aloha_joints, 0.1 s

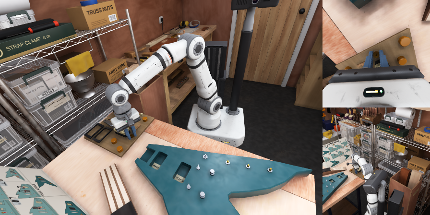R joints 38 15 92 0 73 88, 459 -311 24, 0 1 -100, 81 -59 -1, 18. Torso joints 336. Base. Camera 877 42 561, -72 -32 -61, -31 94 -13
[0.664, 0.269, 1.604, 0.002, 1.275, 1.542, 0.16, 0.336, 0.000, 0.000, 0.000]

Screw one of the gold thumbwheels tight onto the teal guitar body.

[0.666, 0.268, 1.606, 0.006, 1.273, 1.538, 0.00, 0.336, 0.000, 0.000, 0.000]
